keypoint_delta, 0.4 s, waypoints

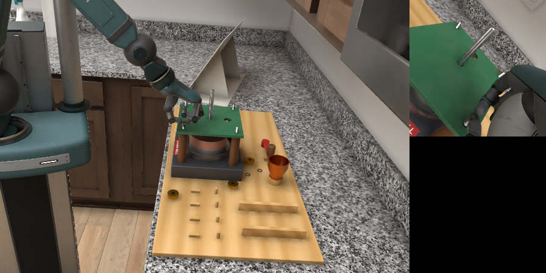R -19 475 906, 1 100 0, 99 -1 17, 2, tips 18 34 106, 18 59 108, 7 43 65. Base. Camera 1556, 4 49 87, 100 -8 0

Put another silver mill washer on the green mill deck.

R501501499504500501495500499t501502498i501497499m500500501 B500500500
